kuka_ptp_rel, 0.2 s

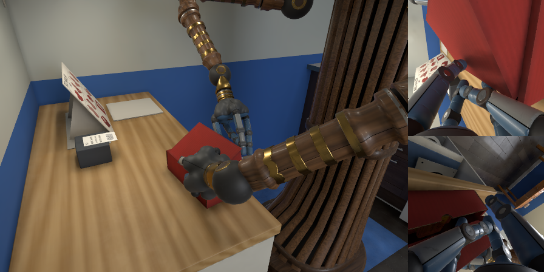R joints 35 100 -135 127 -2 -13 81, 515 22 955, 13 70 -71, 14 69 71, 0, tips 0 28 160, 32 5 190, 0 34 189, -42 2 191. L joints 39 86 -127 82 -4 46 117, 688 51 953, -13 -87 -47, -75 39 -53, 0, tips 0 -28 160, 32 -5 189, -1 -36 190, -32 -2 189. Torso joints 417. Base. Camera 950 608 1382, -41 -79 -46, -89 46 1

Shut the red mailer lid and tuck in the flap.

R: SET_ring({ring_x 1.4, ring_y 0.5, ring_z -0.2})
L: SET_ring({ring_x 0.6, ring_y -1.4, ring_z 0.7})
